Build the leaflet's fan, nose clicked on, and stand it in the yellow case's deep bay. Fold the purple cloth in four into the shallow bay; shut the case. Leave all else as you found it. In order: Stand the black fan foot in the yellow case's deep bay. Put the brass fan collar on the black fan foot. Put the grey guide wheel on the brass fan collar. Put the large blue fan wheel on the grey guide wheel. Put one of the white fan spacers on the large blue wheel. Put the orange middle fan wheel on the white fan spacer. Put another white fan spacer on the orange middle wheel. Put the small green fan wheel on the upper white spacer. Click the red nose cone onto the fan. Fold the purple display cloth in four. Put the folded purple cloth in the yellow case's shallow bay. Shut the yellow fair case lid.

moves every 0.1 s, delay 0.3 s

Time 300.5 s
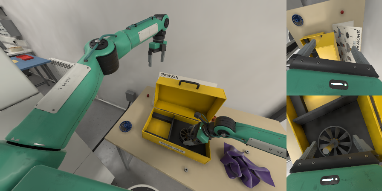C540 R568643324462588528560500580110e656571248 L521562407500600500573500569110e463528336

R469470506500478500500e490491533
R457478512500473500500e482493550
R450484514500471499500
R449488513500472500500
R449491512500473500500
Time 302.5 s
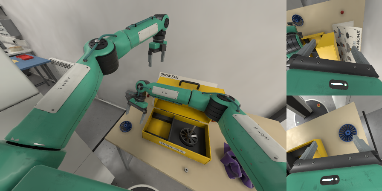C540 R482629346473588462419500559110e576573318 L521562407500600500573500569110e463527336

R488519500501493500500
R496508500
hold
hold
hold
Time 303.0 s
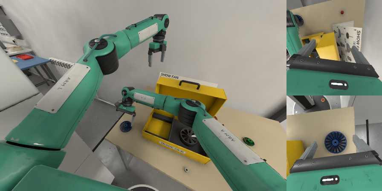C540 R467644347482588456407500538110e551581317 L521562407500600500573500569110e464527336

hold
hold
R502499498
hold
hold
hold
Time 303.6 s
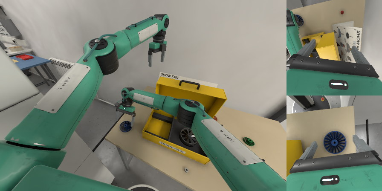C540 R466645348482588457407500538110e550581317 L521562407500600500573500569110e464527336

R501508499
R502518500
R502522500
R501521499
R501517499
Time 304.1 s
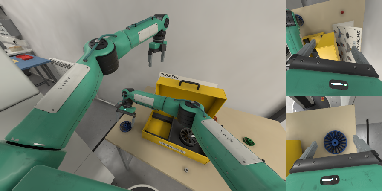C540 R467648348482588457407500538110e551582317 L521562407500600500573500569110e464527336

R501511499
R501505499
hold
hold
R501500499500500500460
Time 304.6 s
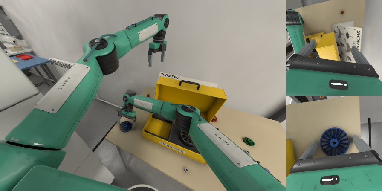C540 R467657348482588457407500537110e548587315 L521562407500600500573500569110e464527336

R501500499500500500460
R501500499500500500460
R500500498500500500460
R500500498500500500490
R500500498500500500490
R500500498500500500490
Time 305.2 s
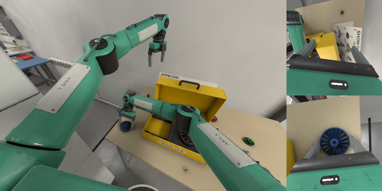C540 R467657348482588456407500537088e548587315 L521562407500600500573500569110e464528336

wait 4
R501486498
R503471498500501500500
R510460500500506500500
R519455500500512500500
R528455498500516500500e549475506
R533458496500519500500e555476502
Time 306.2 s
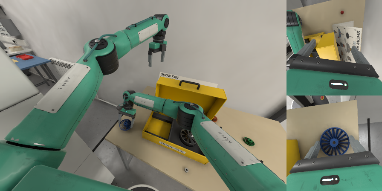C540 R468651348482588457408500538088e551585316 L521562407500600500573500569110e464527336

R537461493500519500500e558482496
R540464490499519500500e559485491
R543470487499518500500
R545474486500517500500
R547478485500517500500
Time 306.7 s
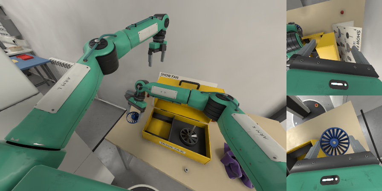C540 R485627346469589466426500567088e578572317 L521562407500600500573500569110e464528336

R548481484499517500500
R548485484499516500500
R549487485500515500500e549491468
R550489485500515500500e547492464
R551491485499514500500e546493460
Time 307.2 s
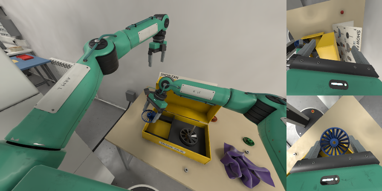C540 R510614339459588478452500588088e610565306 L521562407500600500573500569110e463527336

R551492486500514500500e541496458
R551493487500513499500e538498456
R551494487500513499500e535498454
R550496487499512500500e531499453
R551497488499511500500
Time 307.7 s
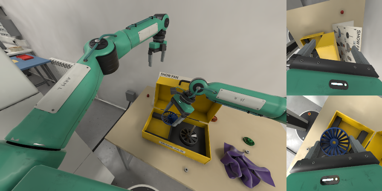C540 R538609331454588490478499598088e637560285 L521562407500600500573500569110e463527336

R552499488500511500500
R551502488500511499500
R549504489500510499500
R540505491500508500500
R529505494500506500500
